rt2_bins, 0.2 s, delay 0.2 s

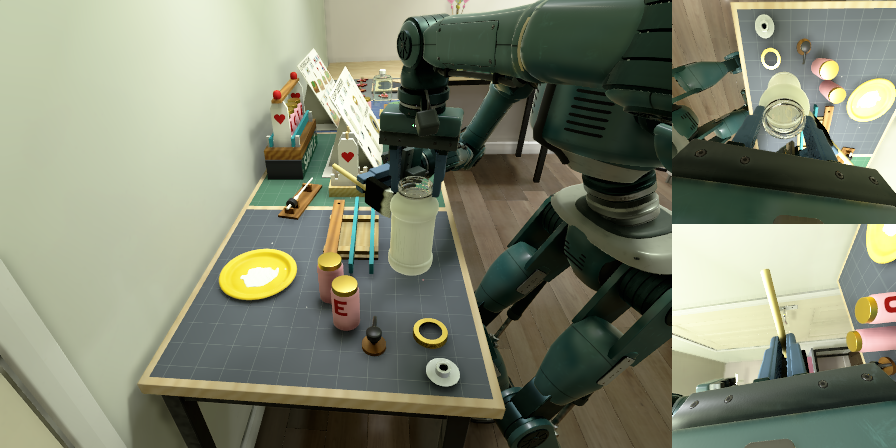R 448 -58 987, 90 44 3, 7 -8 -99, 9. L 388 47 1026, 0 -2 -100, 87 -49 2, 54. Base. Camera 586 569 1316, -11 -83 -54, -99 16 -5

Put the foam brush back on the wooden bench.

0 133 123 128 127 127 128 255 129 128 128 128 130 130 153 128 128 128
